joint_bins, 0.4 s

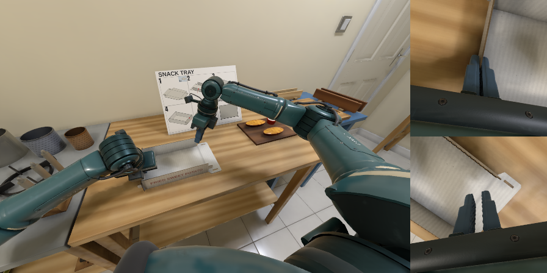R joints 79 44 -71 96 87 -88 6, 510 -173 75, 11 22 -97, 70 -71 -9, 11. L joints 63 23 -69 114 -139 102 71, 469 51 33, 49 -1 -87, -6 -100 -3, 1. Torso joints 279. Base. Camera 108 -33 420, 72 -30 -62, -39 -92 0

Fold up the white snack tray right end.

129 141 125 142 123 112 183 0 128 128 128 128 128 128 128 1 128 128 128 128
